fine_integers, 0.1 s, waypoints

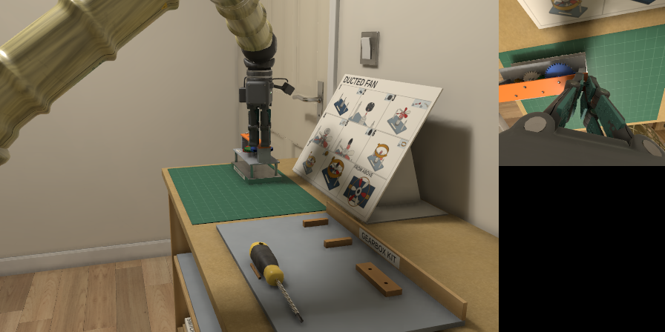R 862 -299 113, 0 0 -100, -93 -38 0, 8. Base. Camera -169 -917 360, 82 52 -25, 53 -85 -1
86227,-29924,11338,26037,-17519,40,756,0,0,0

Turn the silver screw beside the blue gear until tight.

86891,-29941,11394,18097,-25651,-13,0,16,1,8
